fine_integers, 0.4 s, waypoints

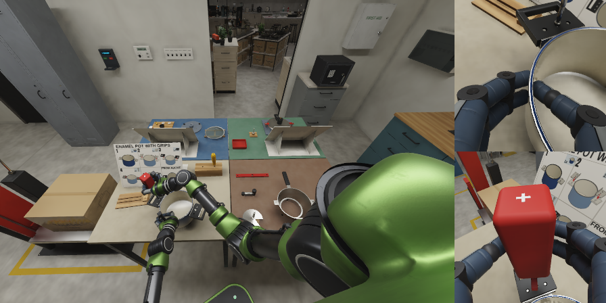R 701 66 1160, 79 44 -42, 49 -87 0, 36, tips 0 -27 145, 12 26 146, -12 25 146. L 595 73 982, 79 21 -58, 26 -97 0, 0, tips 0 9 145, 12 -5 145, -12 -6 146. Base. Camera 105 -41 1848, 61 -35 -71, -50 -87 0
70060,6624,115953,-23611,-6134,-15090,3579,0,-2733,14518,1151,2565,14635,-1152,2547,14591,59544,7316,98187,-26671,-3462,-13799,0,0,871,14489,1152,-523,14544,-1151,-605,14556,0,0,0

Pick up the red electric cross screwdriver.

69882,6689,115594,-23691,-6179,-15017,2110,0,-372,13779,1151,527,13962,-1151,513,13840,59445,7425,98232,-26675,-3483,-13792,0,0,-1130,13371,1151,774,13831,-1152,721,13851,-17,-8,-3
